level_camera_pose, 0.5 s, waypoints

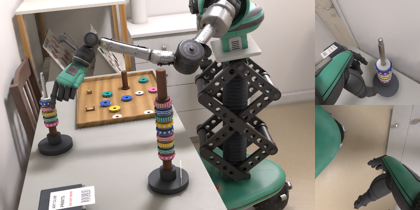R 286 942 2113, 69 70 -18, -59 68 43, 96, tips 15 -12 123, 21 106 124, 4 106 125, -13 107 122, -28 104 102. L -360 517 1231, -35 93 12, 35 1 94, 45, tips 15 -7 124, 15 -90 126, 6 -44 75, -10 -40 66, -21 -39 60. Base. Camera 1460, -3 41 91, 100 7 0
R571735778569570482441568543096t500500500i500500500m500500500r500500500l500500500 L410629558465593512535501594045t500500500i500500500m500500500r500500500l500500500 B500500500

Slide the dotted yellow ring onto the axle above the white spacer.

L424641579466593513536501593037t500495500i500505500m500501500r500500501l500500501
